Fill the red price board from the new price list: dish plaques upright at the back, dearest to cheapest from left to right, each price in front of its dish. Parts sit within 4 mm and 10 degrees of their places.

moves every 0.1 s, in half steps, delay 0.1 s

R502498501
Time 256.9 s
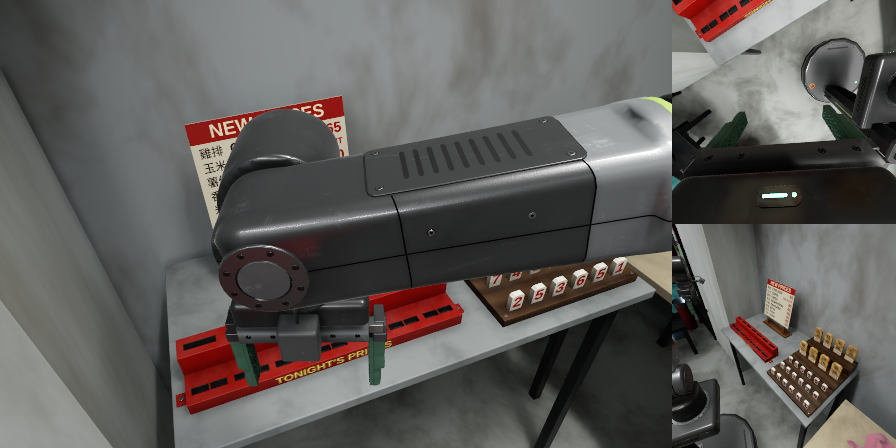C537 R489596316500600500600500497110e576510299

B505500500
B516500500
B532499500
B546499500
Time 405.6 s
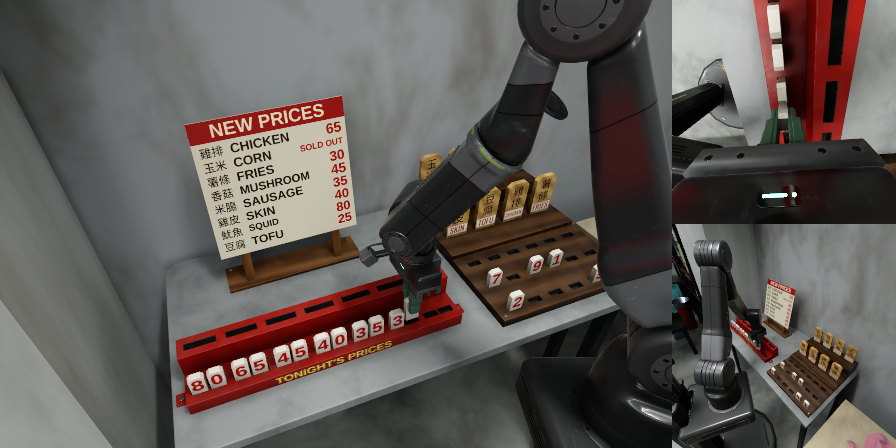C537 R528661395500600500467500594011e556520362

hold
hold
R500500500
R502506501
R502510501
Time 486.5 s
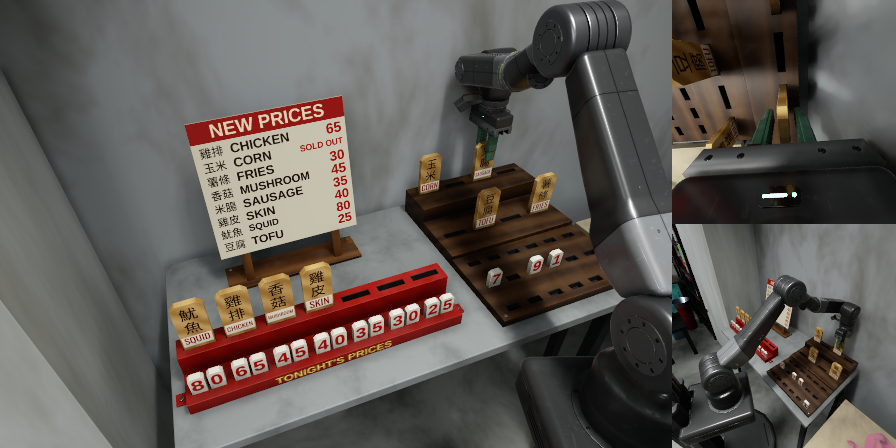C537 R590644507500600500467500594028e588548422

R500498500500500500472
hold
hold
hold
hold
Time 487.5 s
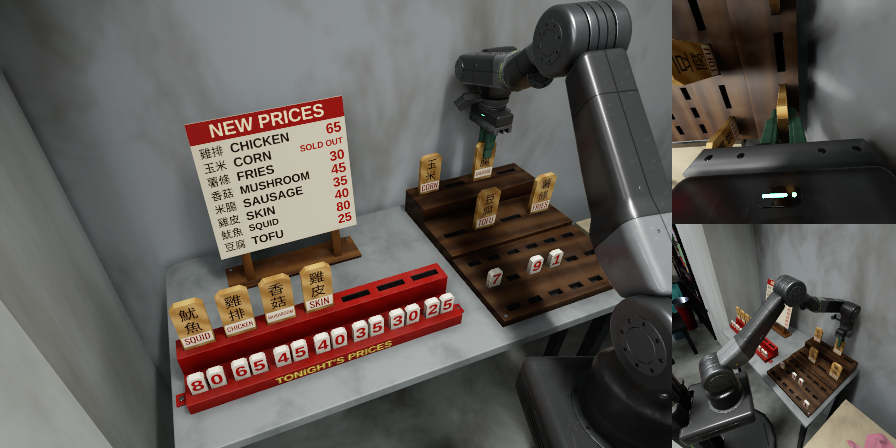C537 R590642507500600499467501594011e588547421

R495444490
R489460481
R478482467
R468492451
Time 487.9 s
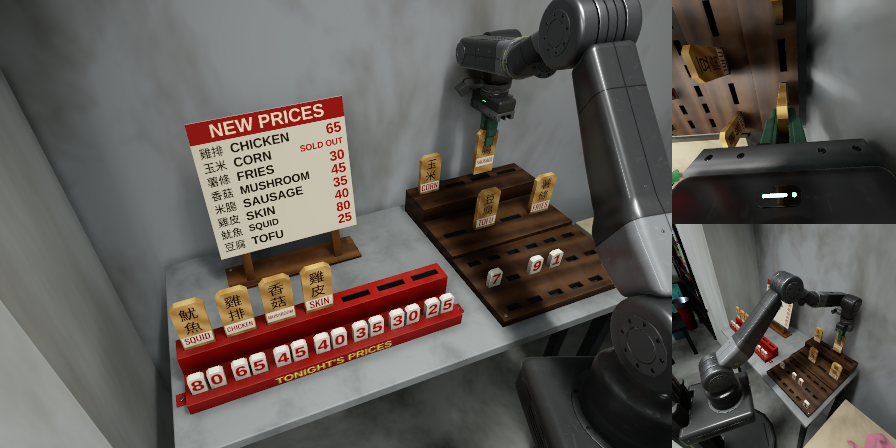C537 R588633503500600500467500594011e588542416

R455496433
R445498419
R439498410
R437498407
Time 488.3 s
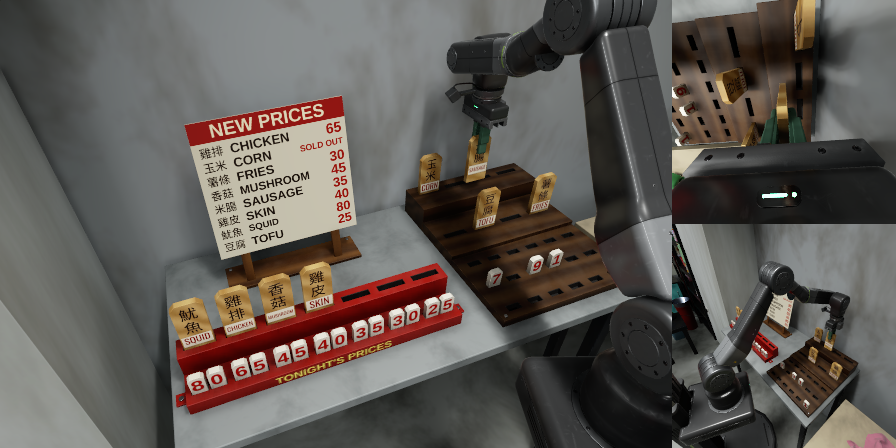C537 R578633489500600500467500594011e583532404

R438498405
R438498405
R435498406
R434498407
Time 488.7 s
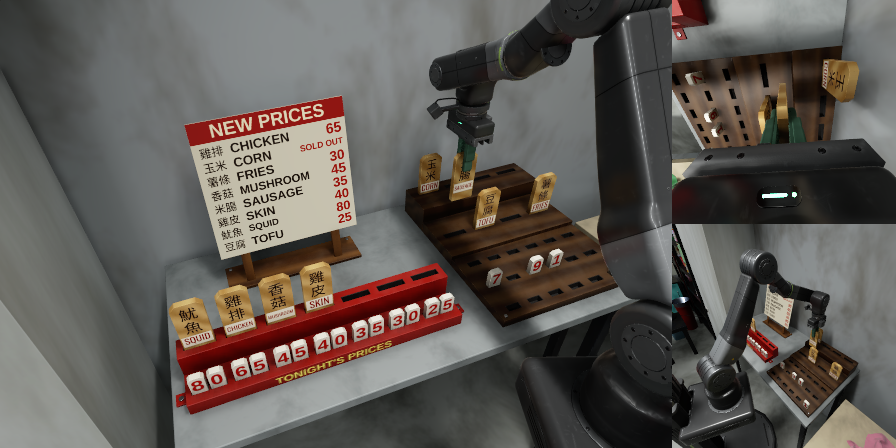C537 R563633467500600500467500594011e579523390

R434498407
R433498409
R430498409
R428498413
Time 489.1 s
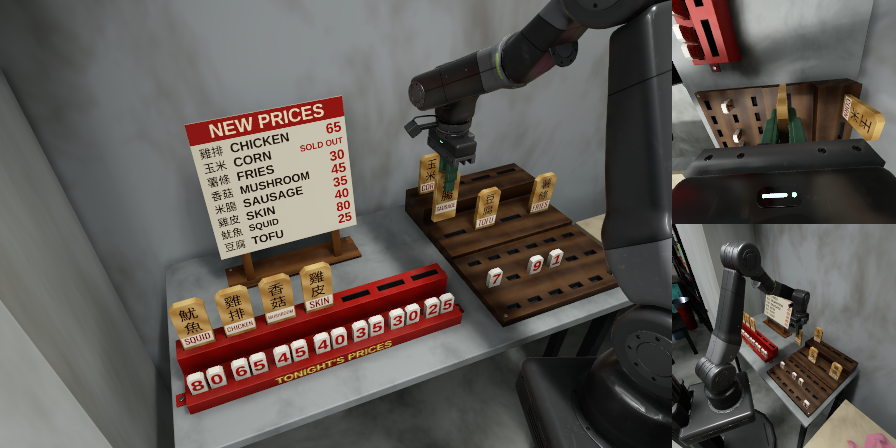C537 R548633447500600500467500594011e575518378

R427498414
R424500415
R423498417
R421498420
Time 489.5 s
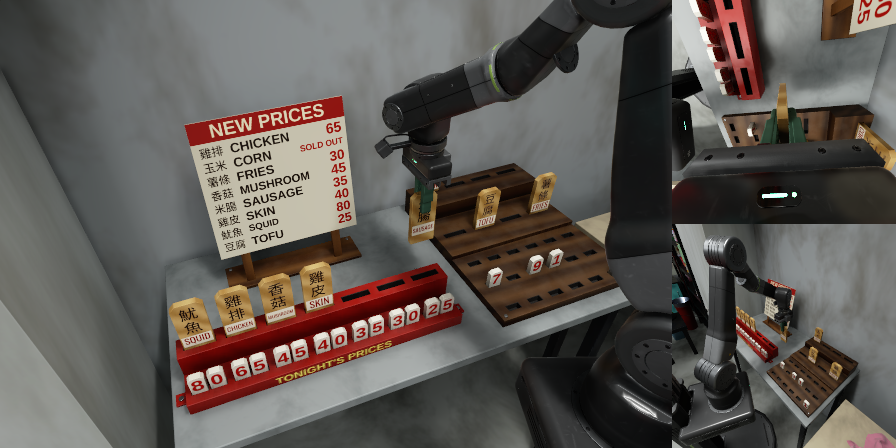C537 R534633431501600500467500594011e571516368

R420498422
R418500423
R420500429
R425502435
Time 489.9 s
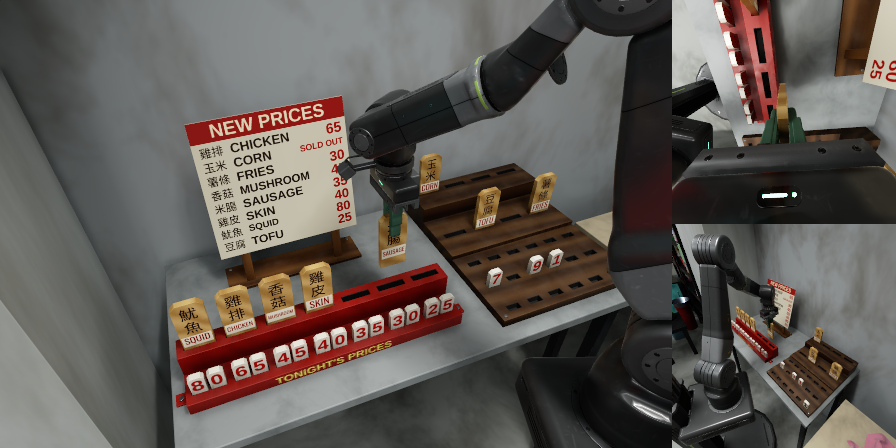C537 R514633413501600500467500594011e565516361

R436506444
R450510456
R465508470
R480506483
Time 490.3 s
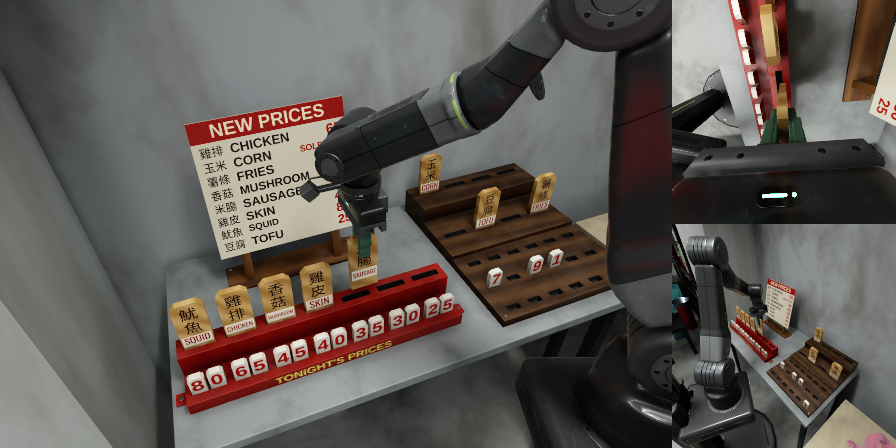C537 R502635403500600500467500594011e559518358

R492504490
hold
hold
R502500501
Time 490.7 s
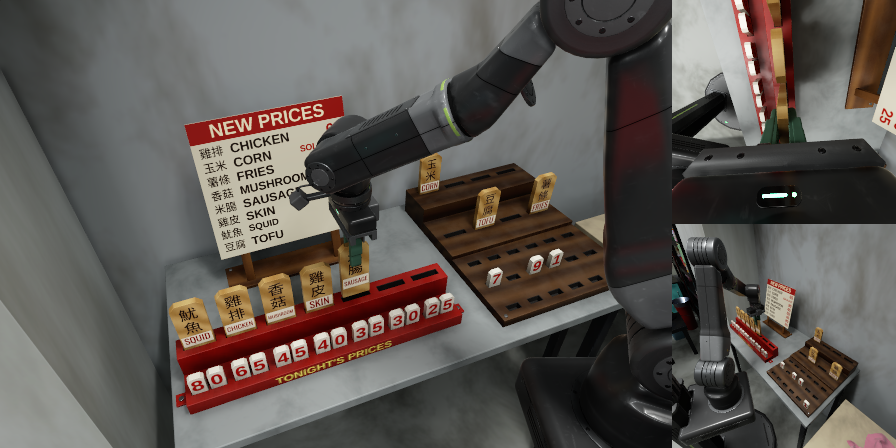C537 R501635402500600499467501594011e558518358

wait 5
R504498500
hold
hold
R502500501
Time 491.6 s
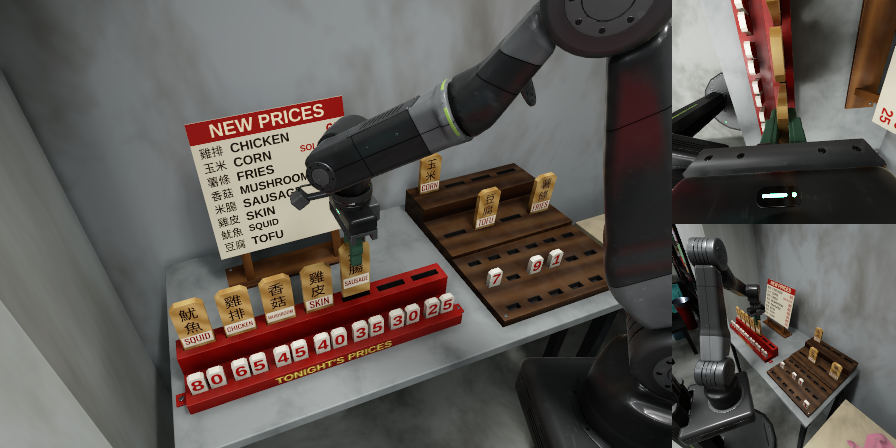C537 R501635402500600499467501594011e558518358

hold
hold
R501502498
R501508498
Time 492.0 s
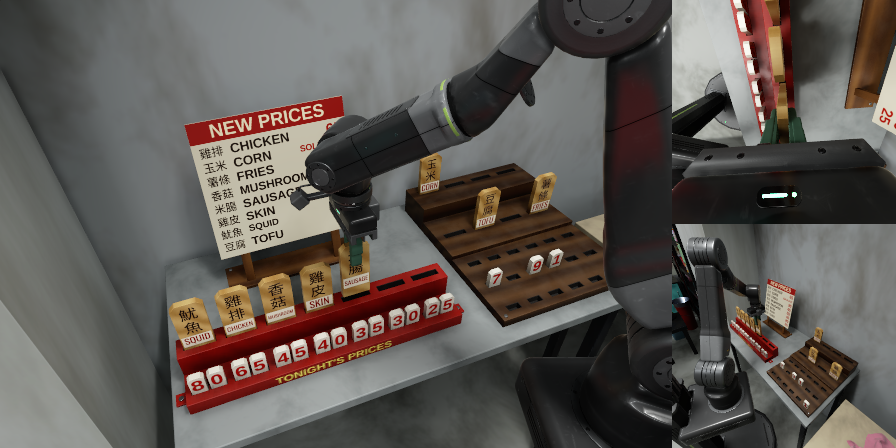C537 R501636402500600500467501594011e558518358

R503510499
R503510499
R503510499
R500510500
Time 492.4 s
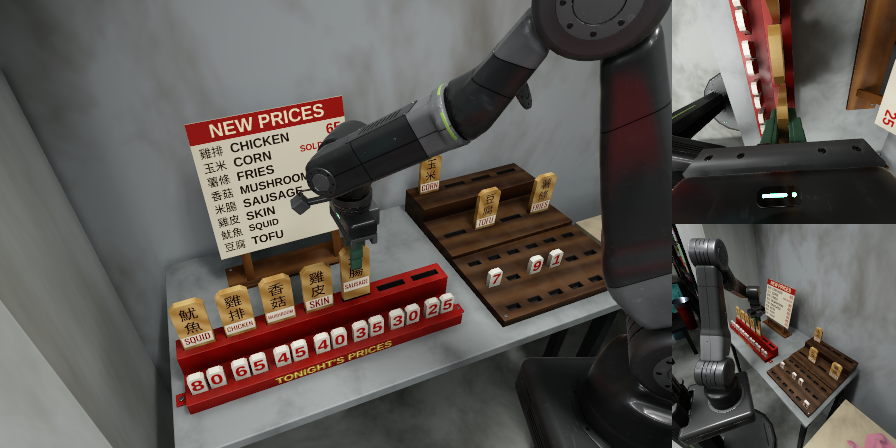C537 R501639402500600499467501594011e557519359

R500510500
R503510499
R503510499
R503510499
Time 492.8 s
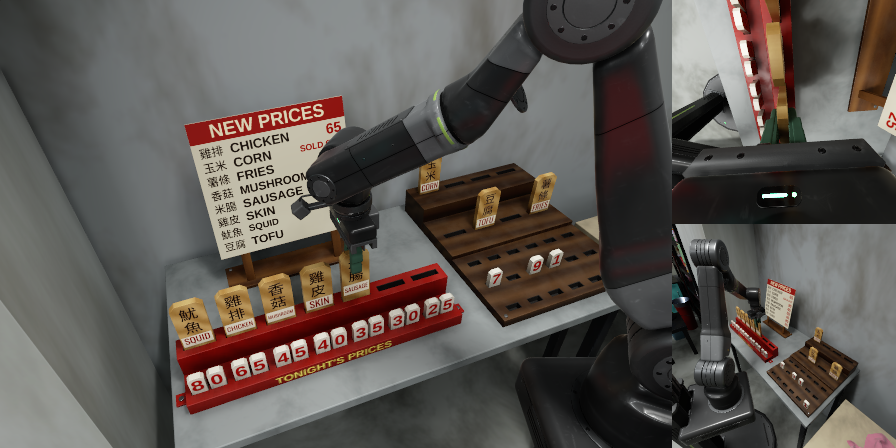C537 R501641402500600500467500594011e555520360

R503510499
R502508501500500500517
R502504501
hold
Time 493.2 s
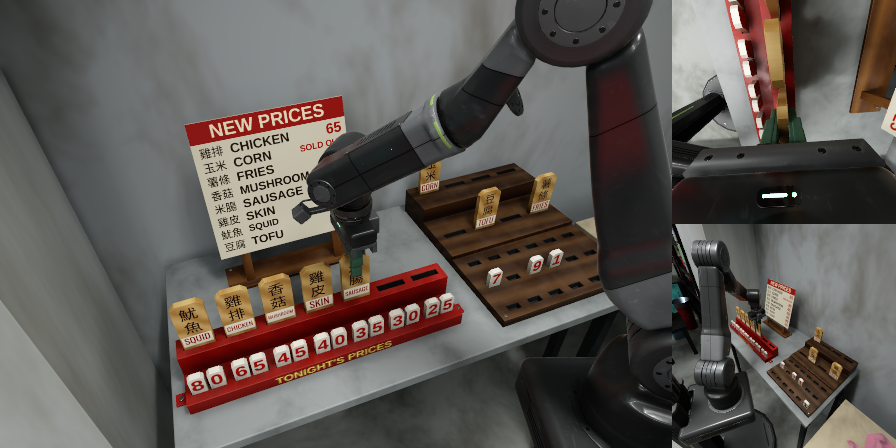C537 R501643402500600499467501594028e554521360

R501500498
hold
hold
hold
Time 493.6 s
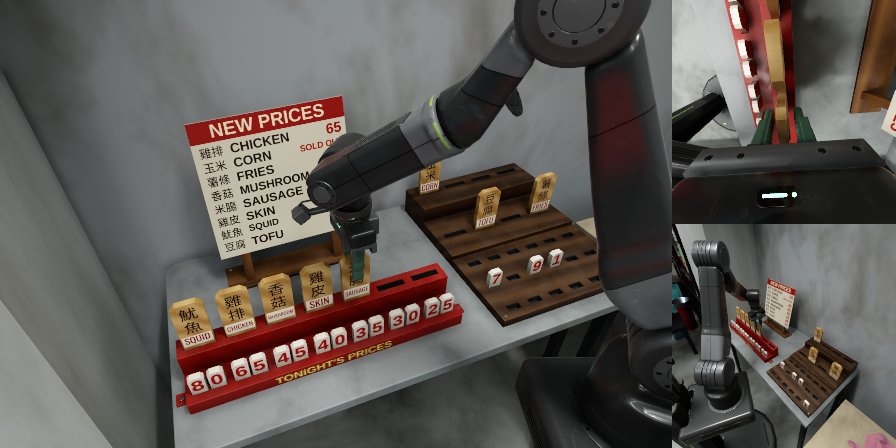C537 R501643402500600499467501594028e554521360

hold
hold
R503490499
R503476499
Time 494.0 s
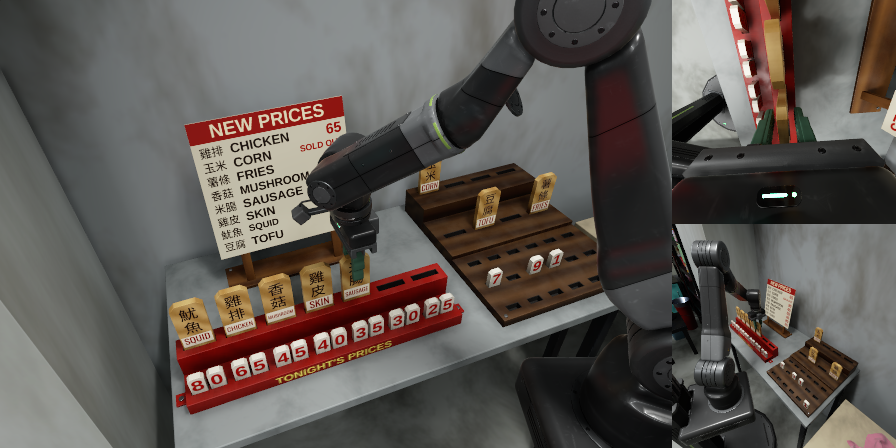C537 R501642402500600499467501594028e554521360

R503450502
R508432505
R521436511
R536456518
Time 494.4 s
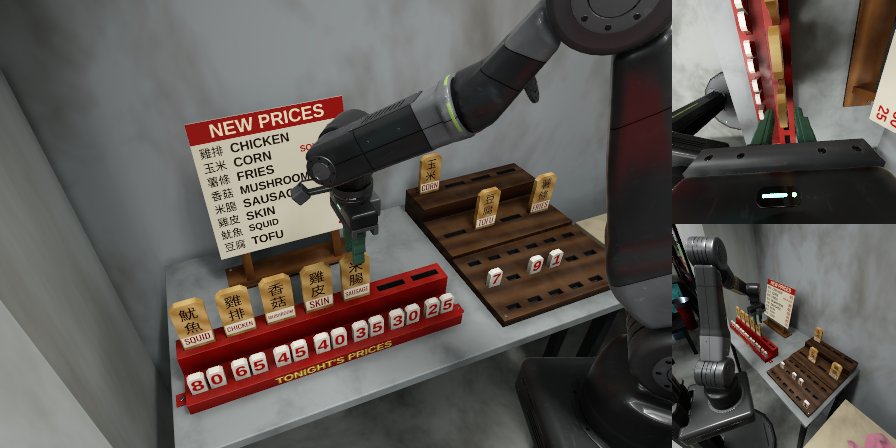C537 R504629404500600500467500594028e562517357

R551476531
R567492543
R583502552
R592504557
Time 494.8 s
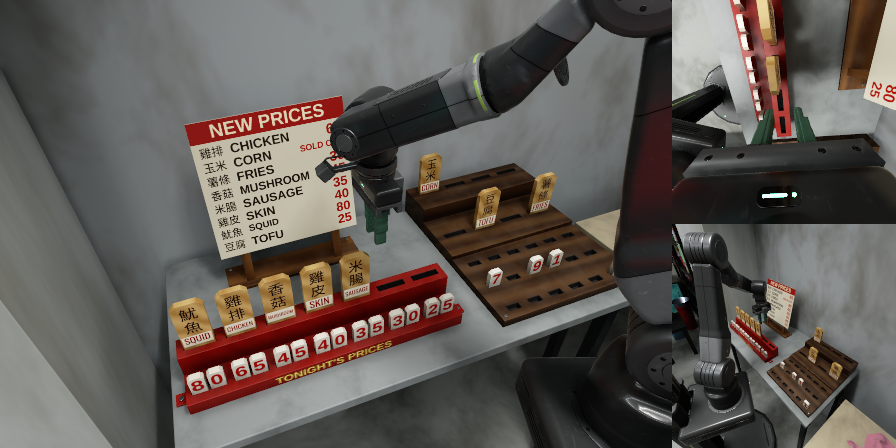C537 R516628412500600499467501594028e569514359

R597506560
R599508561
R599510561
R599510561
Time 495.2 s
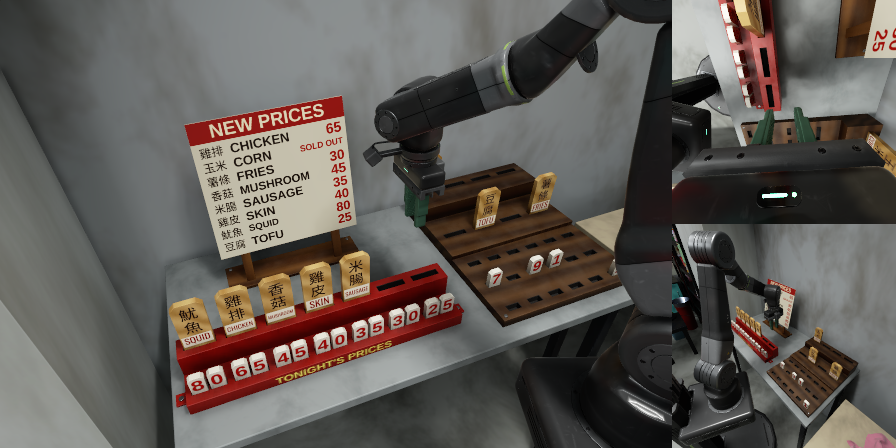C537 R539630427500600499467501594028e576514364

R599510561
R599510561
R597510560
R597512560
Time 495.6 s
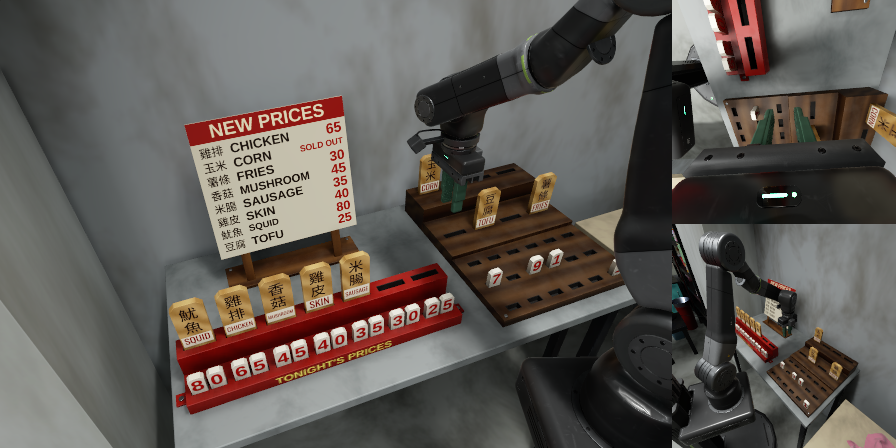C537 R558632439500600499467501594028e581514372

R599512561
R597510563
R597510560
R597510560
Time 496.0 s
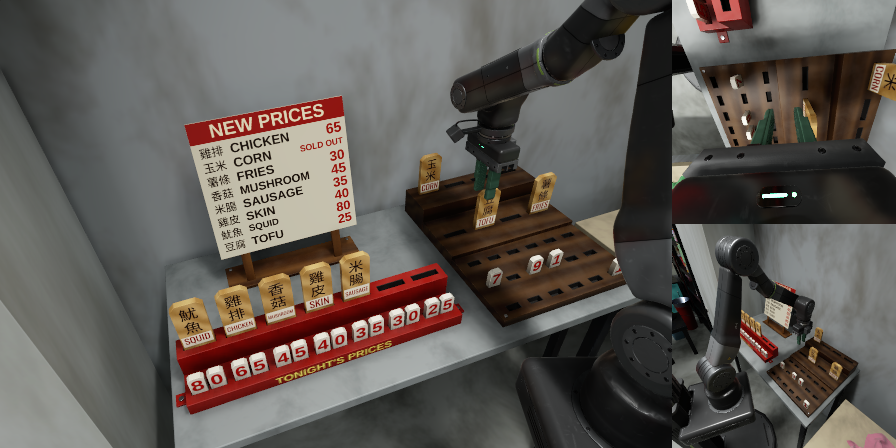C537 R578634453500600499467501594028e587517382

R597510560
R597510560
R597510560
R595510559
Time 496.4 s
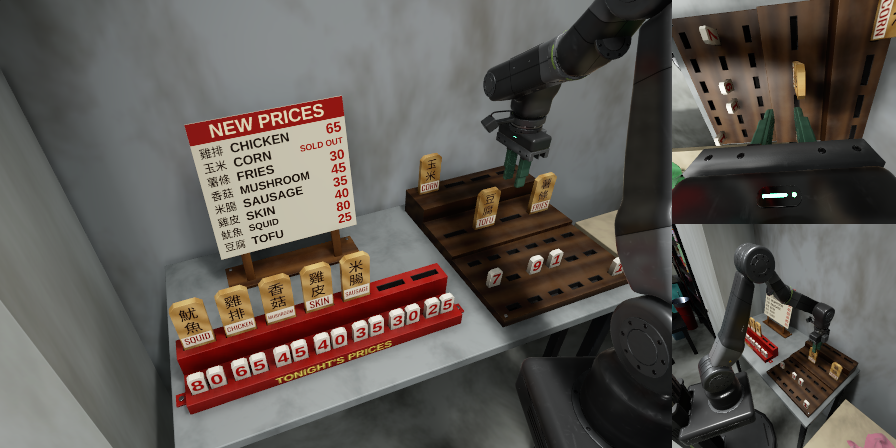C537 R599637466500600499467501594028e594522393

R590510556
R583510549
R568510539
R550510530
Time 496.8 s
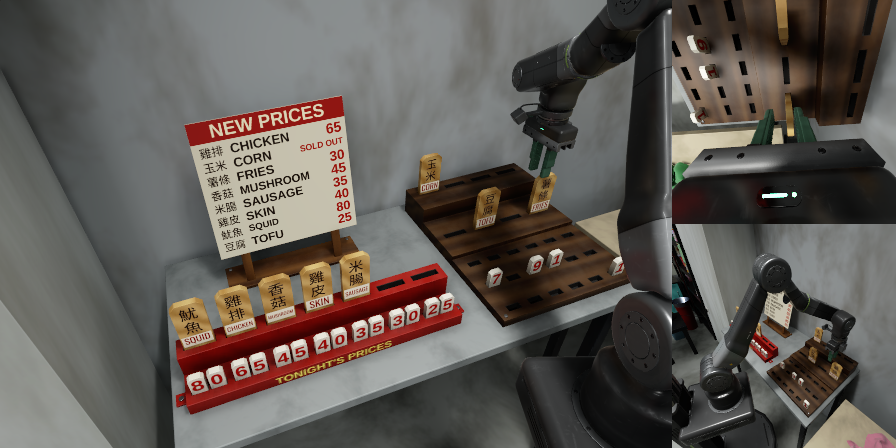C537 R616639477500600499467501594028e601528403

R530508520
R517506511
hold
R501500498
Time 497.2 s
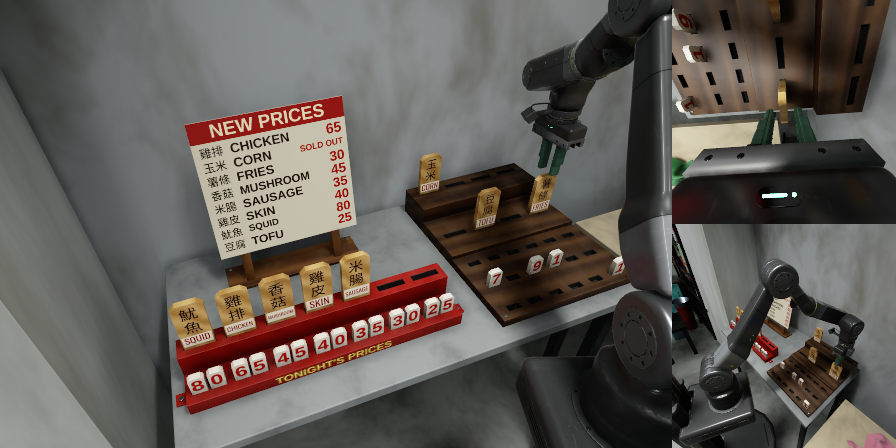C537 R621641481500600499467501594028e603531406

hold
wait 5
R498498496
hold
hold
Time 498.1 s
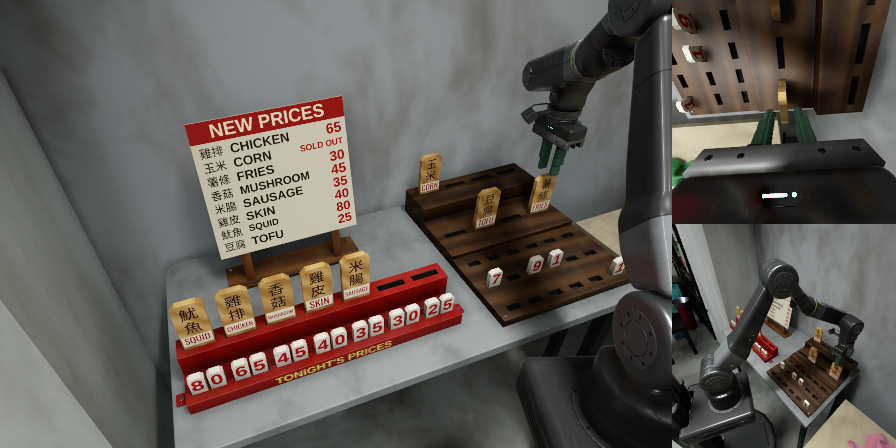C537 R621641480500600499467501594028e603531405

hold
R500510500
R501522498
R501536498
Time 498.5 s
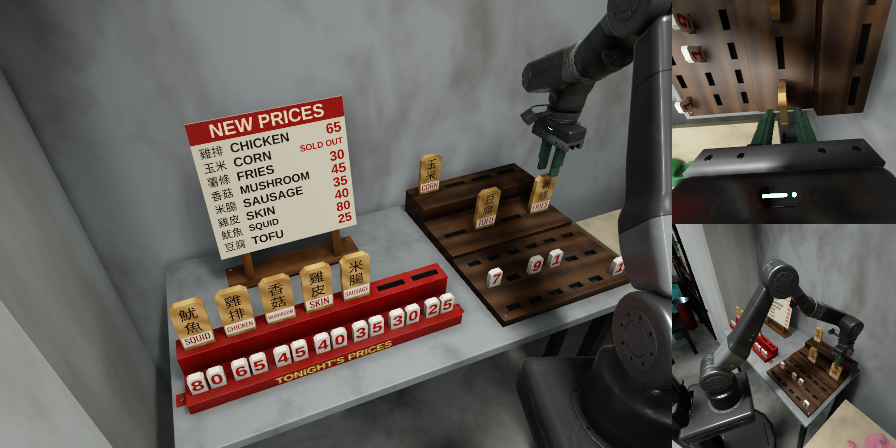C537 R621643480500600499467501594028e603532407

R499542497
R499540497
R499534497
R501524498
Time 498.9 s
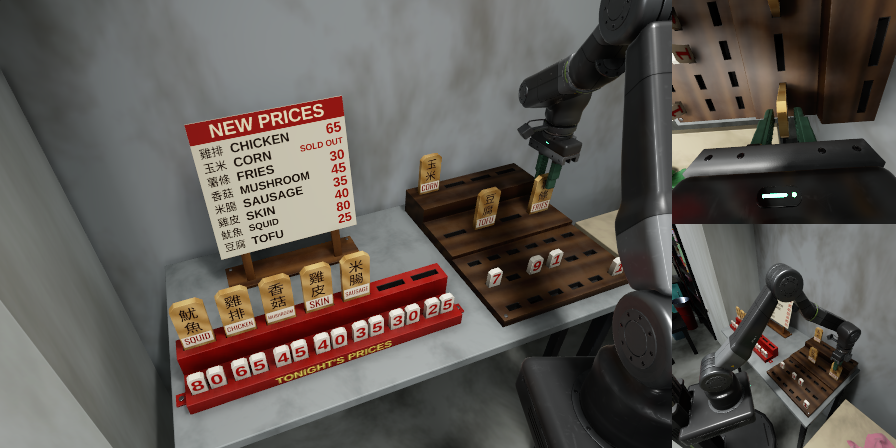C537 R621652480500600499467501594028e603535411

R501514498
hold
R499500497
R498498499500500500472
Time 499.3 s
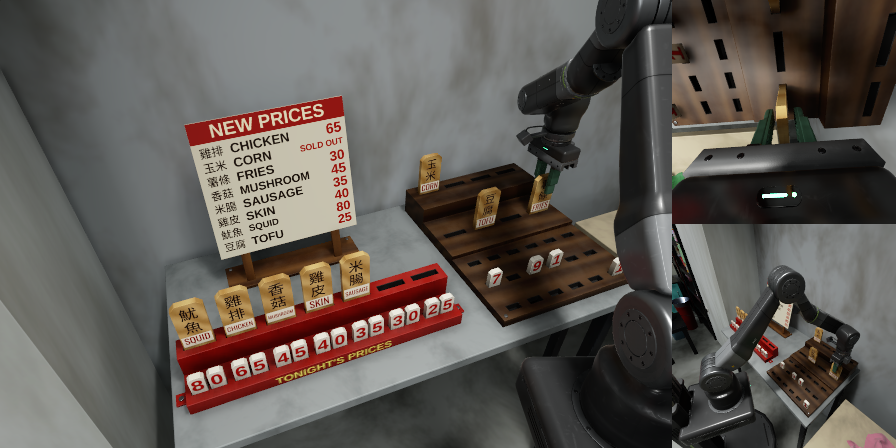C537 R621654480500600499467501594028e603536411

hold
hold
hold
hold
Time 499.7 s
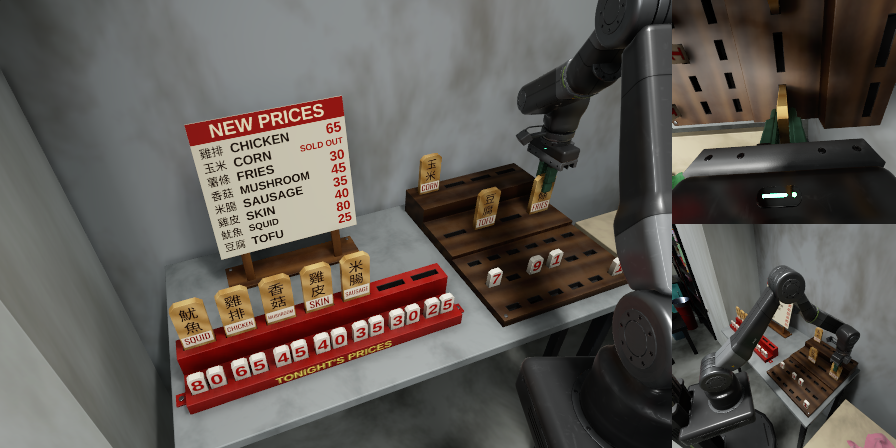C537 R621654480500600499467501594011e603536412

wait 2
R499490497
R499476497
R498450496
R494426494
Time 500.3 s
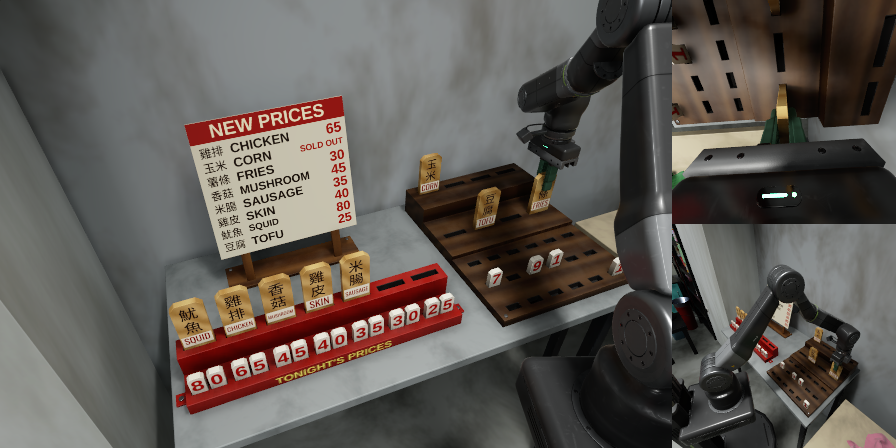C537 R621651480500600499467501594011e603534409

R484416487
R473424480
R457448467
R440472456
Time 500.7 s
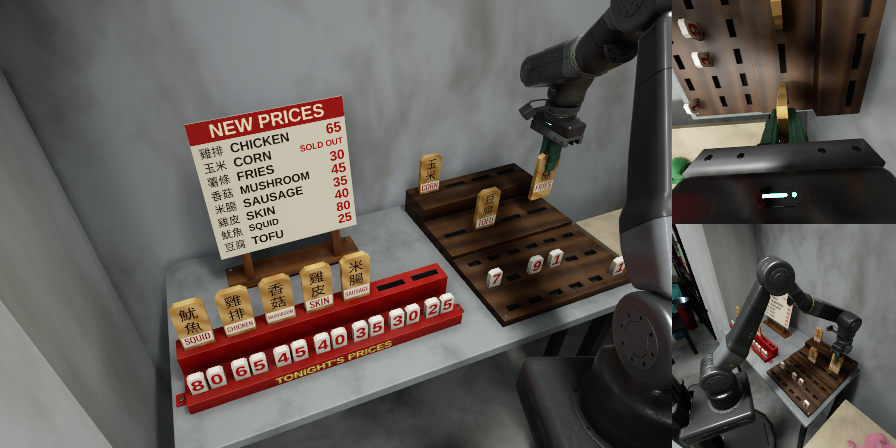C537 R615634476500600499467501594011e601526399

R427488448
R417496441
R411500435
R409500434
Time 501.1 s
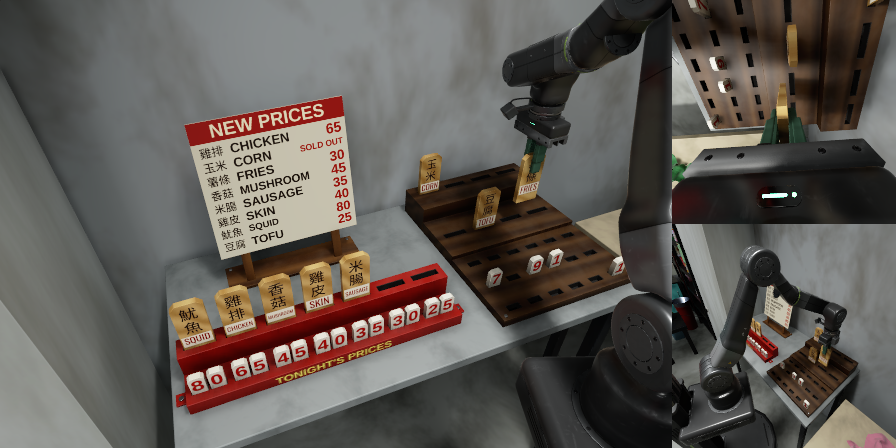C537 R598633464501600500467501594011e594520389

R409498434
R409498434
R409498434
R411498435
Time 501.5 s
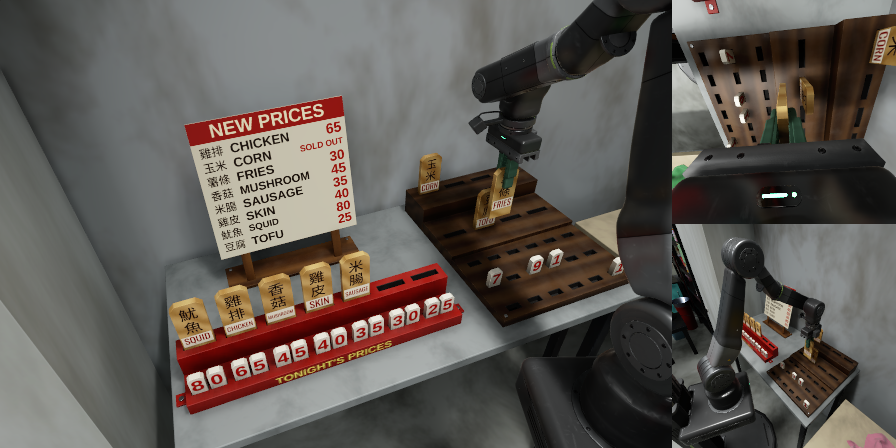C537 R581633452501600500467501594011e587516379

R411498435
R409500434
R409498434
R408498436
